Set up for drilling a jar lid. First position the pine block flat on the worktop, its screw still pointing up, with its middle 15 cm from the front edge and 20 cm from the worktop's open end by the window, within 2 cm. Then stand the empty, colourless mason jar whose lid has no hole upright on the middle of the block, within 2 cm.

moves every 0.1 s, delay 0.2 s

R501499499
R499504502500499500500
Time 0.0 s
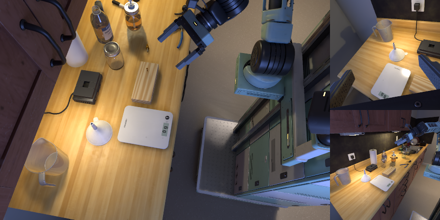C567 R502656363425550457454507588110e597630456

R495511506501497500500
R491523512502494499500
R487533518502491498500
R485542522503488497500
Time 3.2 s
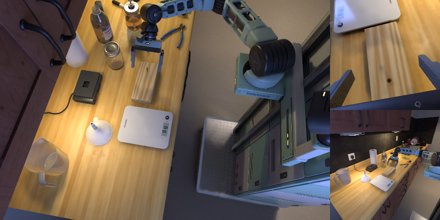C567 R479735396489573432401500517110e565701466

R497529485
R498527486
R499522489
R500516492
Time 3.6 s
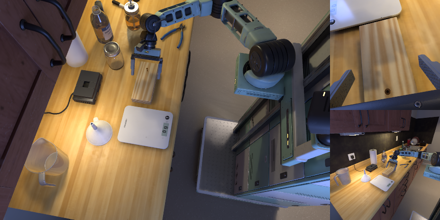C567 R478745391489573432401500517110e563707463

R500511494
R500506496
hold
R501499499
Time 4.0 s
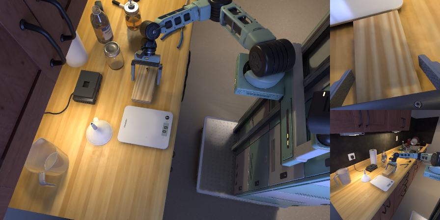C567 R477751389489573432401500517110e562709462

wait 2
R501499499500500501460
R501499499500500501460
R501499499500500500460
hold
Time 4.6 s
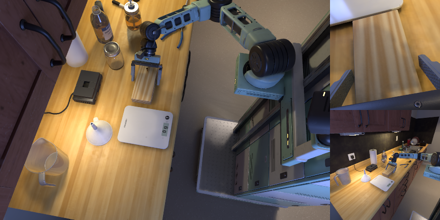C567 R477751389488573432401500517110e563709463

R500499499500500500460
R500499499500500500490
R501495499500500500490
R501488499500500500490
R500478496
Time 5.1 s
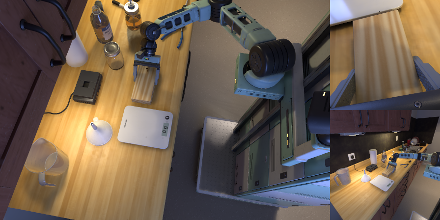C567 R477751389488573432401500517089e562709462

R500470492e494488501
R500468488
R500472487
R500482489
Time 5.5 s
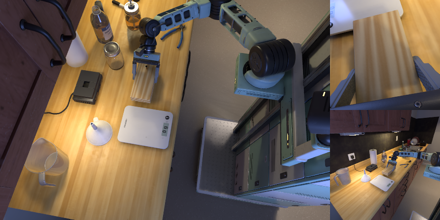C567 R477741387488573432401500517089e561705463

R501491493
R501496497
hold
hold
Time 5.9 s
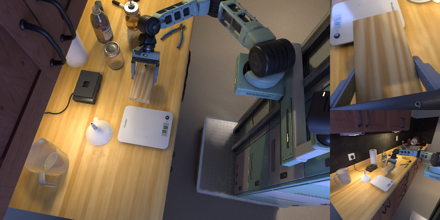C567 R477737384488573432401500517089e559702463

R500494490
R499489480
R498486463
R497487453
R497489444
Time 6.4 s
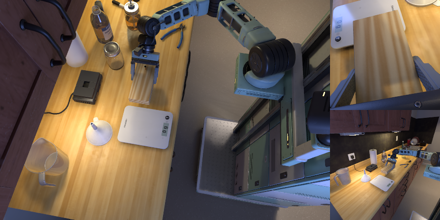C567 R476735379488573432401500517089e555700462

R496492442e465495480
R497493440e463494477
R496494439
R496495440
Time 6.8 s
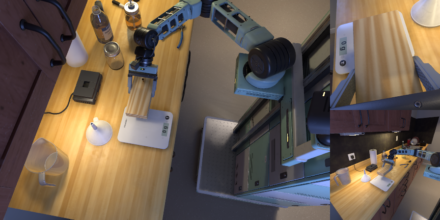C567 R475731359488573433401500517089e542697455

R496496440
R496498441
R496499440e465498463
R496502440499500500500e466500459
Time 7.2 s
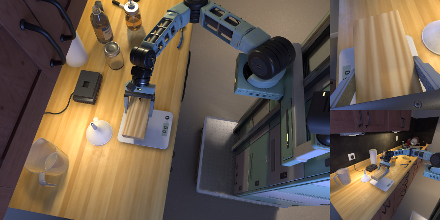C567 R473730335488573433401500517089e527692443

R496503440e468500457
R496504441
R497504441
R496506445
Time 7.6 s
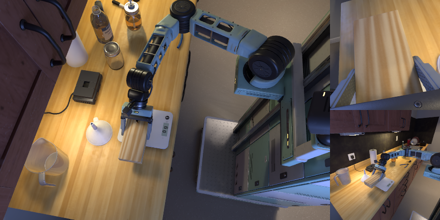C567 R471732313489573432401501517089e514692426

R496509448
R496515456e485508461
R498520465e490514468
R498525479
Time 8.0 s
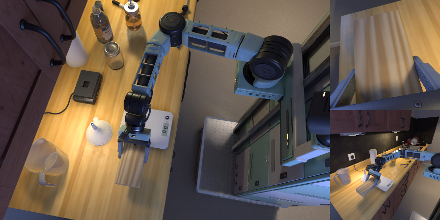C567 R469735291489573432401500517089e506691409

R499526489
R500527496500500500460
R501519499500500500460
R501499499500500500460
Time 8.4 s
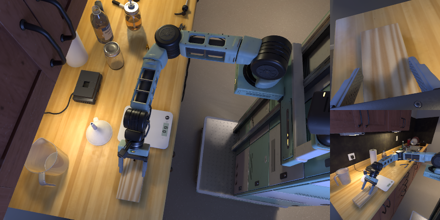C567 R468744283489572432401500517079e504697403

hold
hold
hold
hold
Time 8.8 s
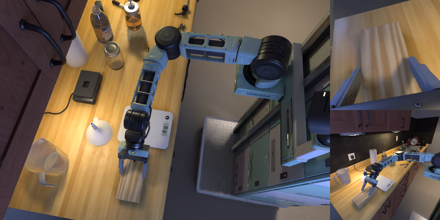C567 R468744283489571431401500517079e504697403

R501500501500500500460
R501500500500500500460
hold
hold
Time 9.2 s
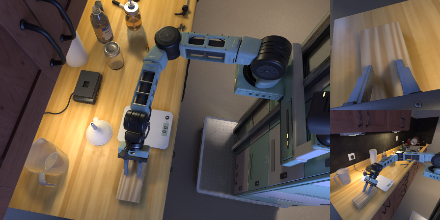C567 R468744283489571431401500517039e504697403

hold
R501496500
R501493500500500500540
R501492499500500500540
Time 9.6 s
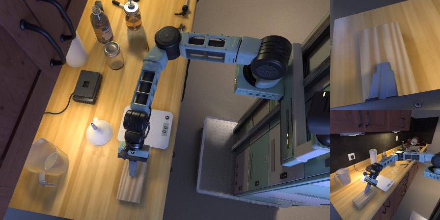C567 R468744283489572431401500517000e504697403

R501495499500500500540
R501498499500500500540
R501499500500500500540
R501499500500500500540
